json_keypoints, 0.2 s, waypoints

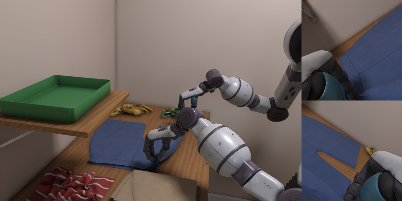R 571 -281 115, 9 0 -100, 100 -2 9, 0, tips 21 44 154, 30 62 154, 9 61 155. L 655 137 69, 11 -1 -99, -99 2 -11, 1, tips 21 -44 153, 28 -66 155, 5 -65 155. Base. Camera 475 1102 669, 20 -92 -33, -97 -23 4
{"right": {"points": [560.6, -280.8, 234.5, 561.0, -280.7, 114.0, 580.9, -281.0, 115.8], "thumb": [21.0, 44.1, 153.5], "index": [30.0, 61.7, 154.4], "middle": [9.3, 60.6, 154.5]}, "left": {"points": [641.5, 138.8, 187.8, 644.6, 137.4, 67.4, 665.1, 137.0, 69.7], "thumb": [20.8, -44.5, 153.5], "index": [27.9, -66.4, 154.9], "middle": [4.6, -64.7, 155.1]}, "base": [0.0, 0.0, 0.000]}

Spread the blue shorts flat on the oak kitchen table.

{"right": {"points": [581.1, -280.1, 259.3, 583.8, -280.1, 138.9, 603.7, -280.4, 141.0], "thumb": [25.3, 80.1, 138.3], "index": [28.3, 39.3, 143.4], "middle": [6.5, 50.2, 147.9]}, "left": {"points": [648.3, 139.2, 200.3, 656.5, 137.4, 80.1, 676.2, 137.0, 83.1], "thumb": [25.6, -79.2, 138.5], "index": [28.9, -42.0, 143.7], "middle": [6.6, -51.8, 148.3]}}
